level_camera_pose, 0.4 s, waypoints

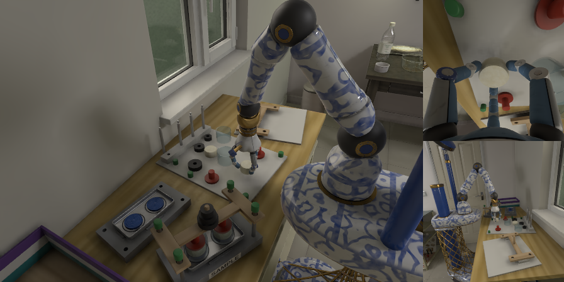R 101 679 792, 1 100 0, -33 1 95, 51, tips 0 -32 147, 29 17 147, -29 17 147. Base. Camera 744, -3 58 82, 100 5 0
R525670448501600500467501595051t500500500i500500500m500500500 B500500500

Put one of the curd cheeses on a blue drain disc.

R493665430502600500466501594036t500505499i495496498m507496498
